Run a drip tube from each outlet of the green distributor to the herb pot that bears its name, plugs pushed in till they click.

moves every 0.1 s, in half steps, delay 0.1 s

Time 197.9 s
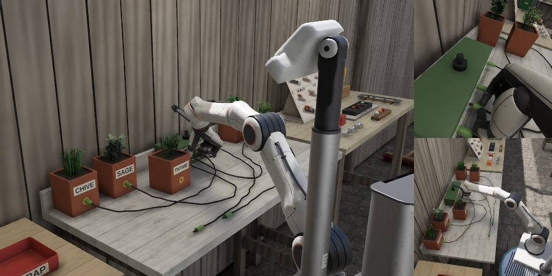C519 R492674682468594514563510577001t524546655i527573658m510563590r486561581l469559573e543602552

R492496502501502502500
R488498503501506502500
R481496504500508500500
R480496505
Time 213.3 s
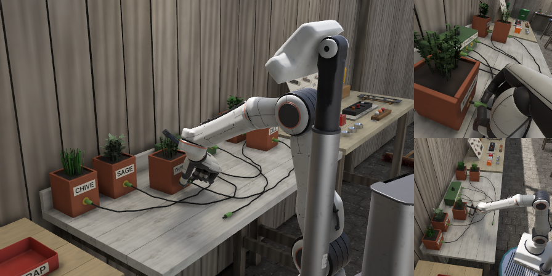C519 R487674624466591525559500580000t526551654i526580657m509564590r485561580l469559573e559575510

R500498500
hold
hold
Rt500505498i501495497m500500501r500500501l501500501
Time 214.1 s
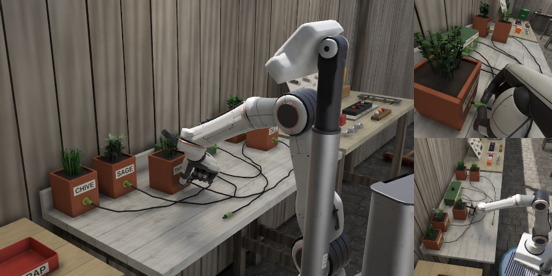C519 R486674624466591525559500580000t525552654i526579656m509563591r485561581l469559574e558575510

R495498503t502514494i502487494m500500498
R469498518500506500500t502517492i503485492r500501499
R445498533500510500500t503519490i504482490
R455498527500504500500t505522489i504479488
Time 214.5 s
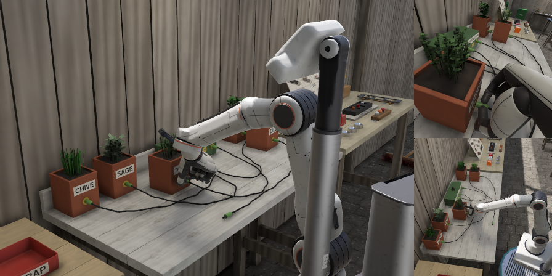C519 R483674626467591526562500578000t522552654i526579657m509564589r486561580l468559573e556576512

R482498513501496502500t506523488i505476485l501501500
R494498506t506526486i506474483
hold
hold
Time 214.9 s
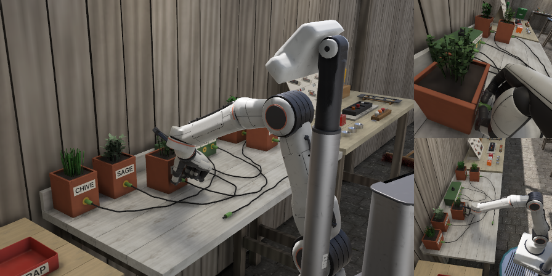C519 R479674629466590526562500579000t522553654i526579657m509564589r486561580l469560573e552578516

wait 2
Rt505523487i505477485
R500498500t502511495i502489494
Rt500499500i500500501
R500498500i500501500
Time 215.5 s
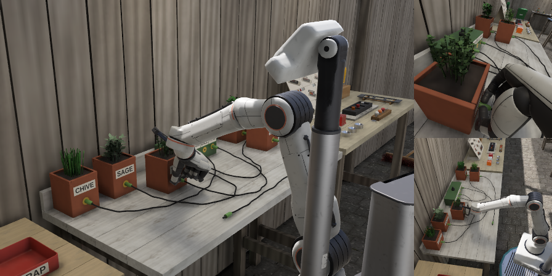C519 R479674629466590526562500579000t522552654i526579657m509564589r486561580l469560573e552578516

Rt500498500i500502500
Rt500498500i500502500
Rt500496500i499504500
Rt501490500i498511499m500499507r500497504l501497504
Rt501486501i498515499m500497510r500498504l500498504
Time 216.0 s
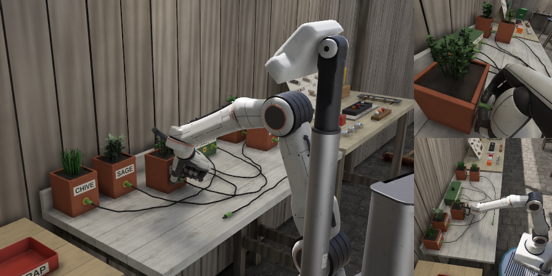C519 R478674629466590526561500579003t522549654i526583657m509564589r486561580l469560573e552578516

Rt501489502m500498511r500497509l501498507
Rt500495500m499500508r500500506
Rt500499499m499501506r500500505
Rr500500503l500500502
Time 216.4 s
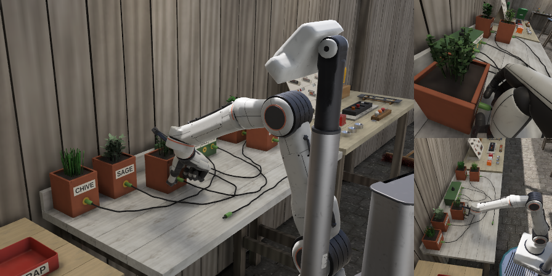C519 R478674629466590526561500579022t523536655i524597656m509561602r486558588l469557580e552578516

Rr500500503l500500502
Rr500500503l500500502
R503498498r500499502l501500502
R505498497
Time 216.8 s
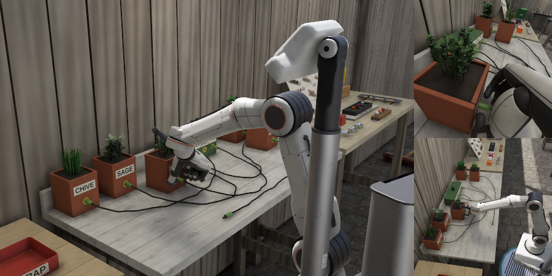C519 R479674629466590526561500579023t523536654i524598657m508562605r486558593l469556583e552578516

R505496497r500499501l501499501
R507496496
R505496497l500499501
R505494497
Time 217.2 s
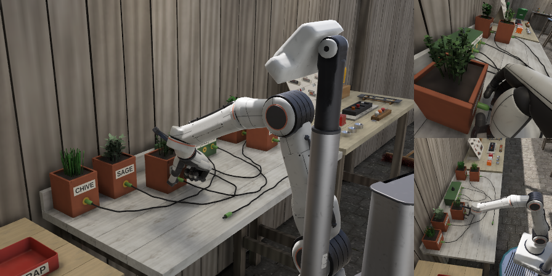C519 R479673628466590526562500579023t523536654i524598657m508562605r486557594l470556584e552578515

R505484497
R509470495
R520456486500494500500
R534450475500486500500
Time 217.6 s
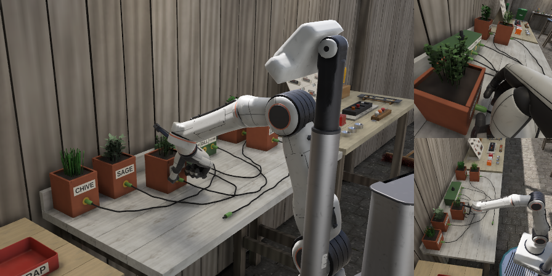C519 R480669628466590526561500579023t523536654i524598657m508562605r486557594l469555585e554577514

R543458470500476500500
R540476469500468500500
R539490472498466501500
R540492469498464501500
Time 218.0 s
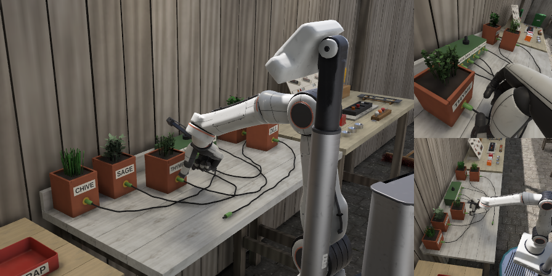C519 R488662621462590519545500590023t523536654i524598657m508562605r486557594l469555585e565573504

R540494469499464503500
R536496471499466503500
R534498475500468500500
R532498479500472500500
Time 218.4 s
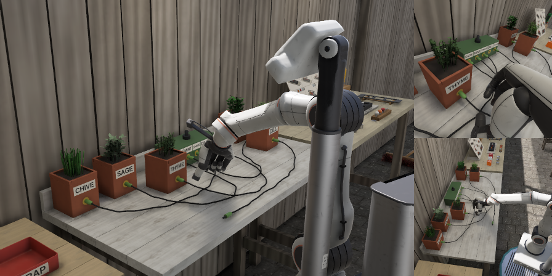C519 R496661614457590508520501598023t523536654i524598657m508562605r486557594l469555585e574572494

R528500481498476501500
R524502481498476501500
R522500482500476500500
R524502481500476500500
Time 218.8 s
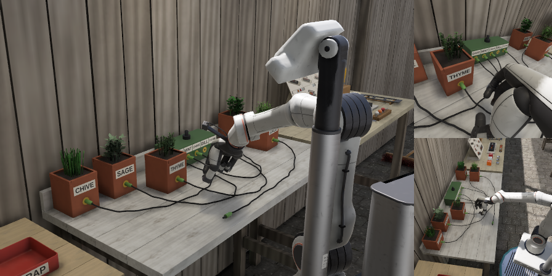C519 R502662609457590500501501600023t523536654i524598657m508562605r486557594l469555585e577572489

R525504480499476503500
R527504479499474503500
R530506475500470500500
R531508474500466500500
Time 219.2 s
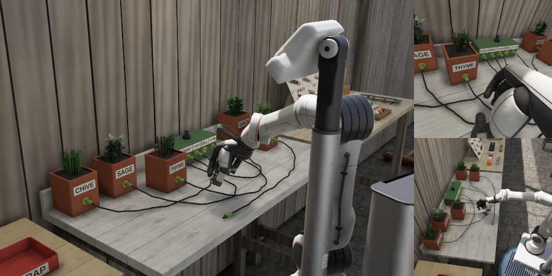C519 R507663605457590492482500598023t523536654i524598657m508562605r486557594l469555585e577573486

R535510472498464501500
R536512471498462501500
R535514472498464501500
R535518472498464501500
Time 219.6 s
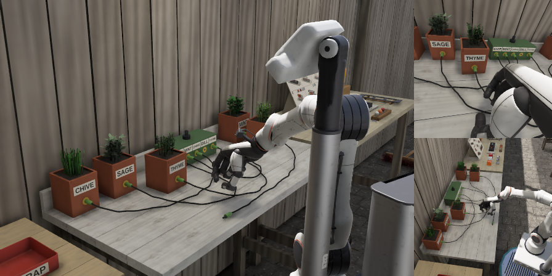C519 R515665598460590481457500590023t523536654i524598657m508562605r486557594l469555585e576572487

R535520470498462501500
R535522470498462501500
R535524470498462501500
R535528470497462499500
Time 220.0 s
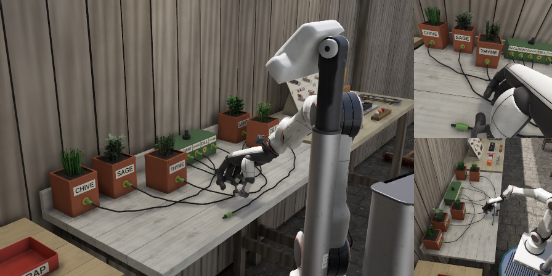C519 R523669591466589471434499575023t523536654i524598657m508562605r486557594l469555585e574572492

R524520478497474499500
R513510490497488499500
hold
hold
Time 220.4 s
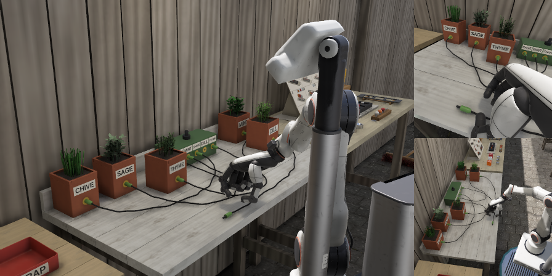C519 R527673587470589466424499565023t523536654i524598657m508562605r486557594l469555585e574572498

hold
hold
R499500498
R499502498
hold
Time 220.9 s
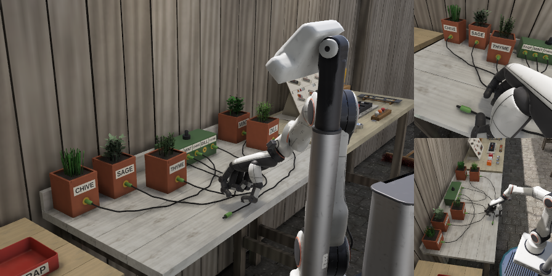C519 R527673587471589465424500565023t523536654i524598657m508562605r486557594l469555585e574572499

hold
hold
R489516481503500501500t501504500i501496500
R477534462504500502500t501505500i501495500
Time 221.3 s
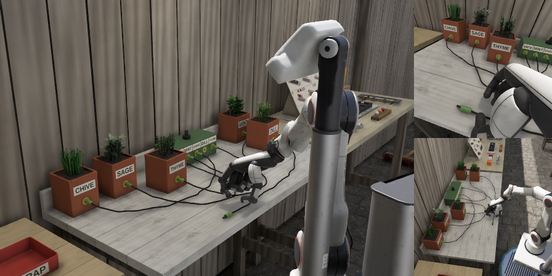C519 R527673587471589465424500565022t523536654i524598657m508562605r486557594l469555585e574572499

R475542459502500503500i501495500
R483538468502500503500i500497500
R491530482t500502500i500498500
R498524492t500497500
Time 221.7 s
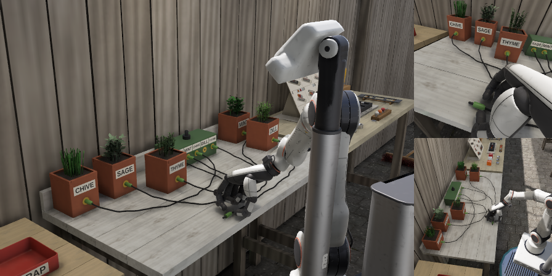C519 R522682579469589467423497564015t524541654i525592657m508562605r486557594l469555585e574572496

R500512500t500503499i501493498m500500498r500500498l501501498
Rt501510497i502487495m500500496r500500496l501501496
Rt500513496i502487494m500500495r500500496
Rt499498502i499506502m500500503r500500502l500500502
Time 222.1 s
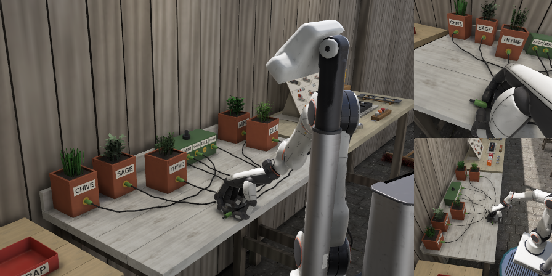C519 R522684579469589467424497564003t526547652i526582653m509561601r486557591l470556582e574572497

Rt498491505i498507505
Rt499495503i499501502m500501503r500500502l500500502
Rt499502500i501493498m500500496r500501496l500500497
Rt500507498i502489496r500500496l501501496
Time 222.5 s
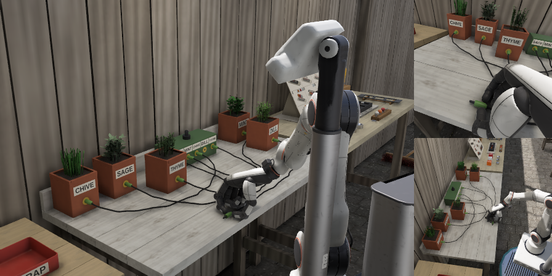C519 R522684579469589467424497564006t526546653i525586656m509562604r486557593l470556584e574572497

Rm500500495r500500496l501501496
Rt500505499i501494499m500500495r500500496l501501497
Rt499505499m500500496r500500496l501501497
Rt499506499i500495499m500500496r500501496l500501497
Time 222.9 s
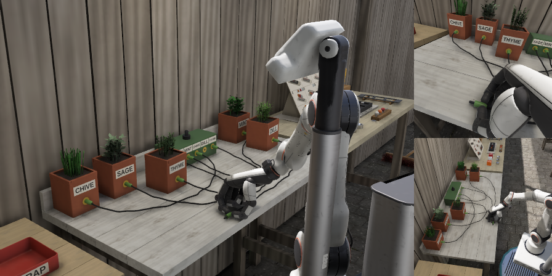C519 R522684579469589467424497564000t526550652i527579654m509561597r486557587l470557579e574572497

Rt500507499i501494498m500500496r500501496l500501497
Rm500500496r499501496l500501497
Rt500507498i501493498m500501496r499501496l500501497
Rl500501497
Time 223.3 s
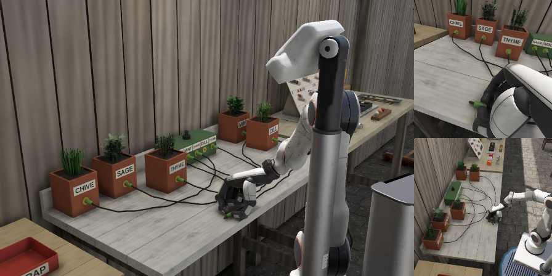C519 R522684579469589467424497564000t526550653i527578655m509561592r486558582l469559574e574572497

Rt500508498m500502498r500502498
hold
hold
R499494498
R499480498
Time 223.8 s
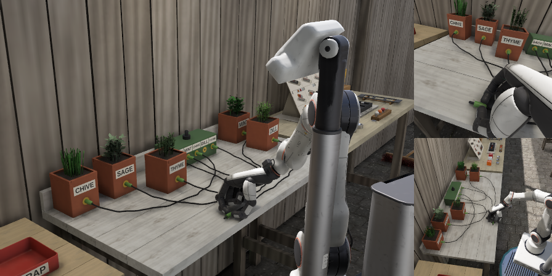C519 R522683579469589467424497564000t526550654i526578655m509564589r486560580l469559572e574572497

R499458503t500506497i501494497r499501499
R497440511500504500500t500503498i501497498
R490438538500512500500
R479444566498520501500t501504498i501496498r500501500
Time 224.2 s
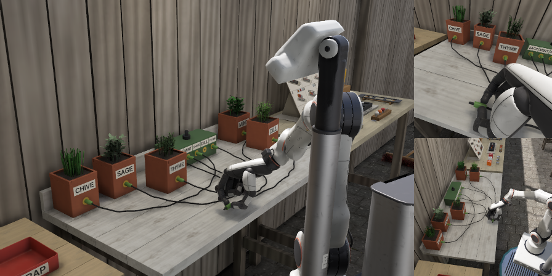C519 R521674581468589468425497566000t525550654i526578656m509564589r485560579l469560572e574572492

R476450584497524499500t501505498
R476454589497528499500t501506498i501495498
R477460591498530501500t501507497i501494497
R478466592498532501500t501508497i501493497
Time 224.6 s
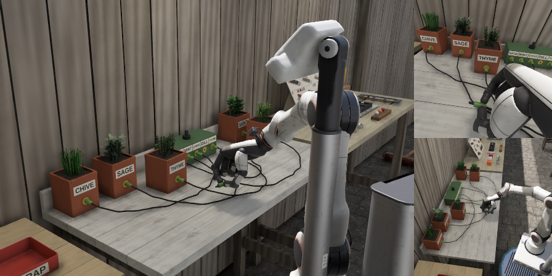C519 R516663600463589472439500579000t525550654i527578656m509564589r486561579l469560572e574572497

R482470595500534500500
R485472595500536500500t501509496i501492496
R486476597500536500500
R488480596500536500500
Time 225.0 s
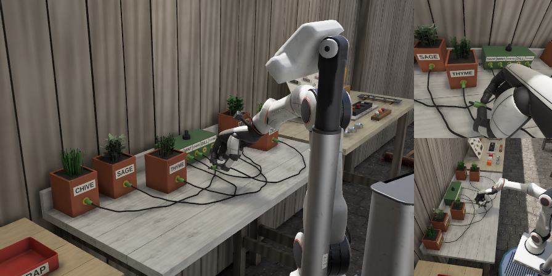C519 R511657621457588479460502592000t525551654i526578656m509564589r486561579l469560572e572573506

R489484595500538500500
R492488596500538500500
R494494592500538500500
R498498590499538498500
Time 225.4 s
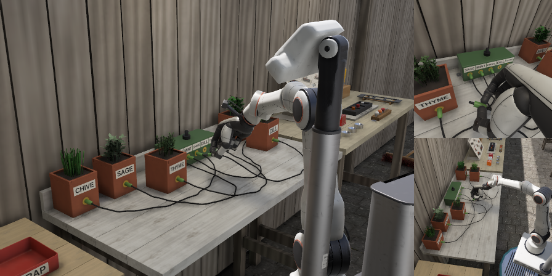C519 R509654645453588491489505599000t525551654i526578656m509564589r486561579l469560572e569576519

R499502587499538498500
R500508586499538498500
R502514585500538500500
R503516582500536500500
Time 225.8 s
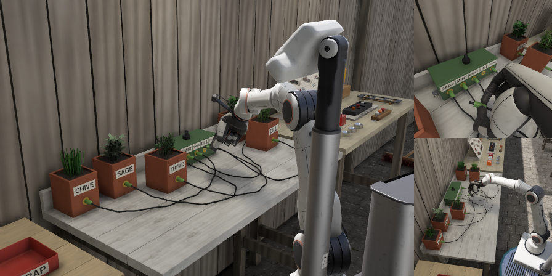C519 R509655662452588500513507599000t525551654i526578656m509564589r486561579l469560572e566579528

R507522582499538498500
R511528580499538498500
R514534573499536498500
R519540570499538498500
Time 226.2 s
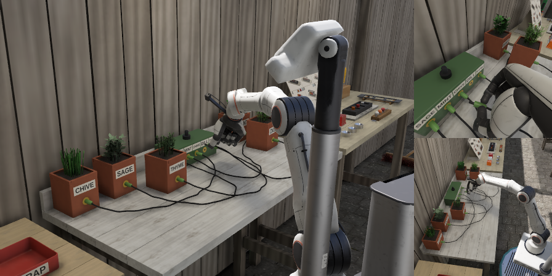C519 R510660680453588510539510592000t525551654i526578656m509564589r486561579l469560572e561587541

R523550570499538498500
R525554565499536498500
R516536539501522497500
R507512512
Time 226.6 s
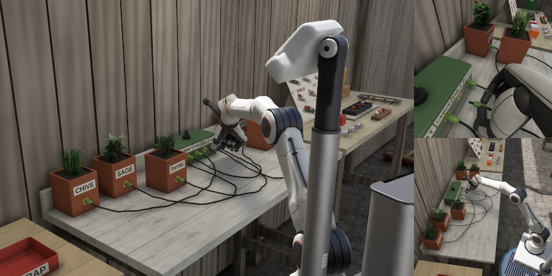C519 R515671695458588520560512579000t525551654i526578656m509564589r486561579l469560572e556598554

hold
Rt501506498i501494498
Rt501504499i501496499
R493504504499502498500l500500501
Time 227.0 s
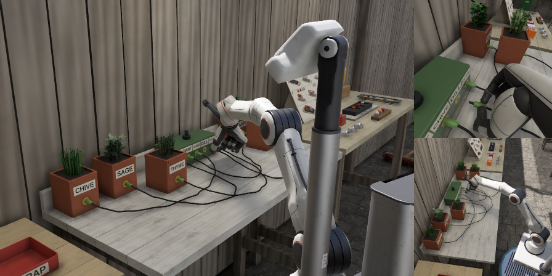C519 R515671696459589521562510578000t525550654i526578656m509564589r486561579l469560572e555599555

R481512516m500500501
R476516519499502498500r500500501
R480512517499502498500
R487502510i500496498
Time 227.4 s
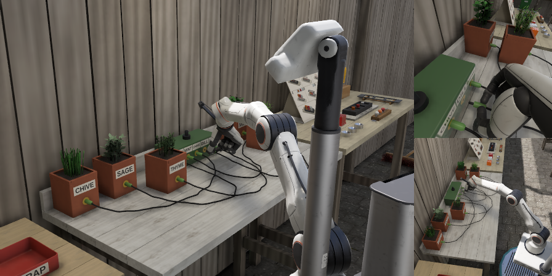C519 R511674699460589520563510577000t525550655i527578657m509564590r486561580l468560573e553604558

hold
R500496500r500500499
hold
hold
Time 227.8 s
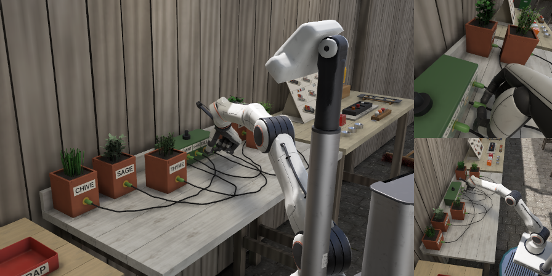C519 R510674700460589521563510577000t525550655i526578657m509564590r486561580l468560573e551606560

R498496501l501499500
R493492504
R491492505
R493496504
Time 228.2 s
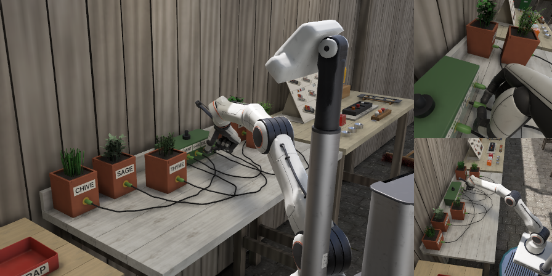C519 R509673701460589521563510577000t525550655i526578657m509564590r486561580l469559573e551607561

hold
hold
hold
hold
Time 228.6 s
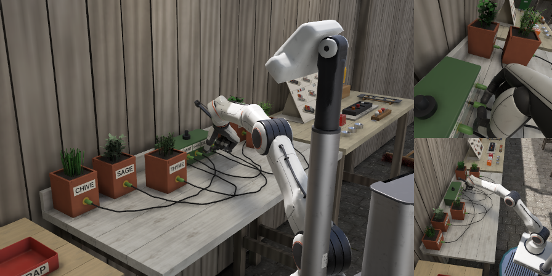C519 R508673701460589521563510577000t526550655i526578657m509564590r486561580l469559573e550608562

hold
R499494498
hold
hold
hold
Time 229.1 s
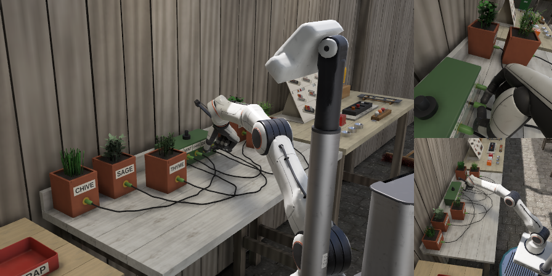C519 R508673701460589521563510577000t526550655i526578657m509564590r486561580l469559573e550608562

R497498499t501508497i501493497m500500502r500500501l501500501
R495498499t501512494i502489494
Rt502514493i503487492m501500500
Rt502517491i503484490m500500499r499500499l500500499
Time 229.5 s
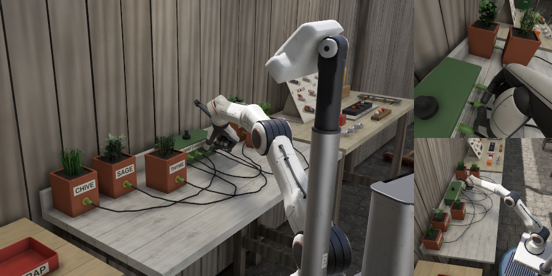C519 R508673702460589521563510577000t525551654i526578657m509564591r486561581l469559573e550609562

R495498499t503519490i504481489m500500498
Rt503522488i504479486l500501499
R493498500t504525487i505477485r500501499
R491498501t504527485i506475483
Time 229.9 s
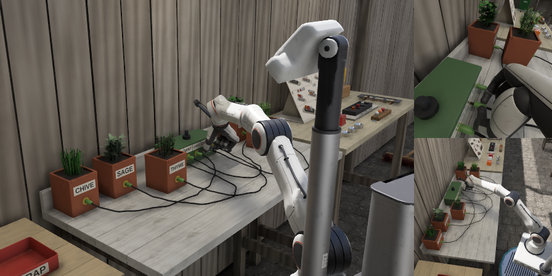C519 R508673702460589521563510577000t525551654i526578657m509564589r485560580l468559572e550609562

R483498503500504500500
R476498503500506500500i506474482
R476498503501506502500
R479496503
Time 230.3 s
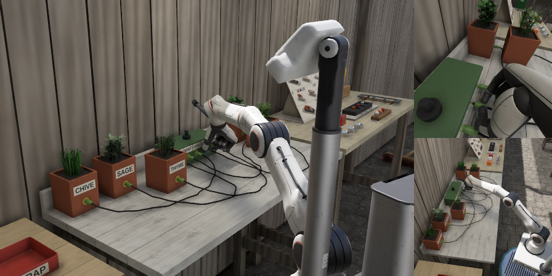C519 R506673702461590522566511574000t523552654i526579657m509563589r486561580l468560572e549611563

R478494506
R478496506
Rt507525486
hold
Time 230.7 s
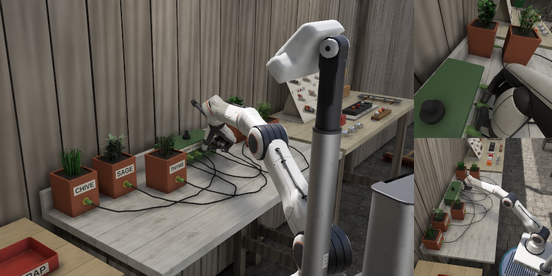C519 R505674703461589522567511573000t521553654i526579657m509563589r486561580l468560572e548613564

R488492500502496499500
R493492497
R498494497500494500500
R501494495500492500500
